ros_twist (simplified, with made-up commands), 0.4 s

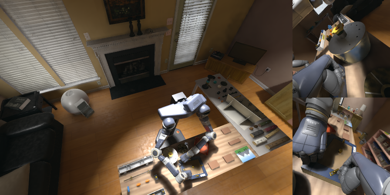R 504 -177 69, -20 6 -98, 26 97 0, 0, tips 21 43 81, 18 44 123, 6 43 75, -10 41 66, -22 39 60. L 374 -140 44, 0 0 -100, -13 99 0, 0, tips 21 -44 80, 17 -48 124, 6 -43 74, -10 -40 66, -22 -38 60. Base. Camera 504 -576 1587, -58 19 -79, 35 93 -3

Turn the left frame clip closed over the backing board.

right_twist: {linear: {x: -0.012, y: 0.029, z: -0.003}, angular: {x: 0.00, y: 0.00, z: 0.00}}
right_gripper: {position: 0.000}
right_thumb: {thumb_x: 0.000, thumb_y: 0.000, thumb_z: 0.000}
right_index: {index_x: -0.001, index_y: 0.010, index_z: 0.004}
right_middle: {middle_x: 0.000, middle_y: 0.000, middle_z: 0.000}
right_ring: {ring_x: 0.000, ring_y: 0.000, ring_z: 0.000}
right_little: {little_x: 0.000, little_y: 0.000, little_z: 0.000}
left_twist: {linear: {x: 0.008, y: -0.002, z: 0.001}, angular: {x: 0.00, y: 0.00, z: 0.00}}
left_gripper: {position: 0.000}
left_thumb: {thumb_x: 0.000, thumb_y: 0.000, thumb_z: 0.000}
left_index: {index_x: 0.000, index_y: 0.000, index_z: 0.000}
left_middle: {middle_x: 0.000, middle_y: 0.000, middle_z: 0.000}
left_ring: {ring_x: 0.000, ring_y: 0.000, ring_z: 0.000}
left_little: {little_x: 0.000, little_y: 0.000, little_z: 0.000}
cmd_vel: {linear: {x: 0.000, y: 0.000}, angular: {z: 0.000}}
